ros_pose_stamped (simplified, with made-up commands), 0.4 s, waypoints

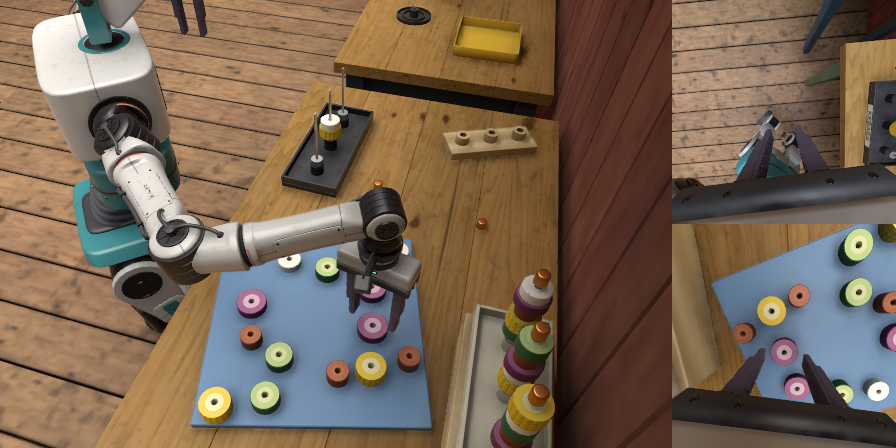R 358 -660 72, 0 0 -100, -59 81 0, 68. L 283 192 239, 1 0 -100, 79 -62 1, 40. Base. Camera 76 -1103 870, 29 62 -73, 91 -42 0
right_pose: {position: {x: 0.3580, y: -0.6597, z: 0.0720}, orientation: {x: -0.308, y: 0.951, z: -0.001, w: 0.001}}
right_gripper: {position: 0.0680}
left_pose: {position: {x: 0.2830, y: 0.1925, z: 0.2393}, orientation: {x: 0.899, y: 0.437, z: 0.006, w: 0.003}}
left_gripper: {position: 0.0403}
base: {forward: 0.0000, left: 0.0000, turn_left: 0.000}

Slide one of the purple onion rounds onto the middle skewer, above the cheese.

right_pose: {position: {x: 0.3583, y: -0.6574, z: 0.0302}, orientation: {x: -0.308, y: 0.951, z: -0.001, w: 0.001}}
left_pose: {position: {x: 0.2831, y: 0.1928, z: 0.2392}, orientation: {x: 0.899, y: 0.437, z: 0.005, w: 0.002}}
